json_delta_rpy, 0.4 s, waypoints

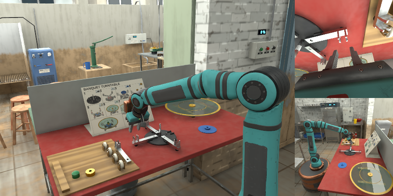R 671 262 91, 46 9 -88, -21 98 -1, 37. Camera -443 540 626, 91 -29 -30, -31 -95 -3

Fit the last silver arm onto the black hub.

{"arm": {"position": {"x": -85.7, "y": 100.2, "z": 0.1}, "rotation": {"roll": 0.3, "pitch": 2.1, "yaw": -0.1}}}
